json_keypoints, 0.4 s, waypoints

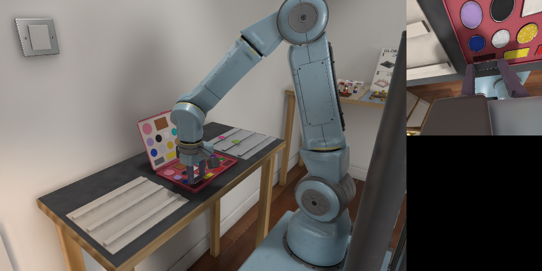R 375 139 36, -1 0 -100, 2 -100 0, 39. Camera -72 631 441, 59 -71 -38, -77 -63 -1
{"arm": {"points": [375.9, 139.0, 155.8, 374.1, 169.2, 35.9, 375.2, 109.7, 35.7]}}

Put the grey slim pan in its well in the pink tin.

{"arm": {"points": [376.8, 139.5, 141.7, 374.2, 177.3, 21.9, 376.1, 102.9, 21.5]}}
